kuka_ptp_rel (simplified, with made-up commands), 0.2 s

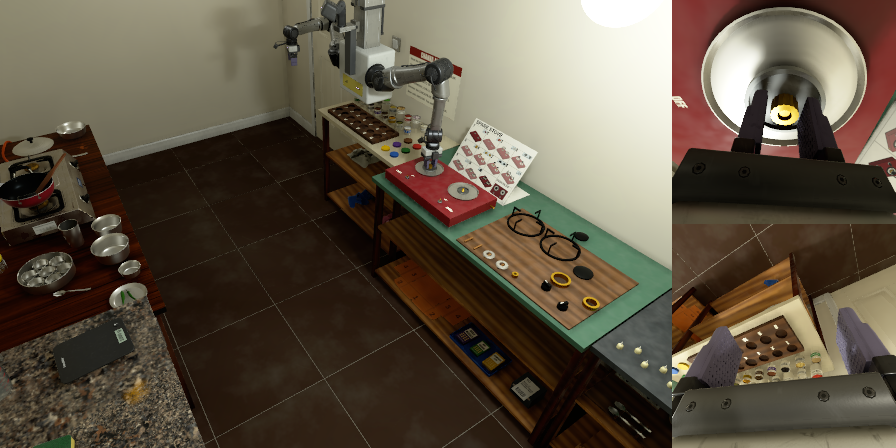R joints 69 124 -63 132 105 -89 28, 199 -530 1138, 0 0 -100, -29 -96 0, 94. L joints 14 120 -110 122 -45 -5 22, -28 582 882, 0 0 -100, -97 24 0, 32. Torso joints 371. Base. Camera 1451 2110 2165, -39 -67 -63, -86 51 -1

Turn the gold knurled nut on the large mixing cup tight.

L: PTP_REL {A1 1.99, A2 0.34, A3 -1.07, A4 0.16, A5 12.48, A6 0.43, A7 11.34}
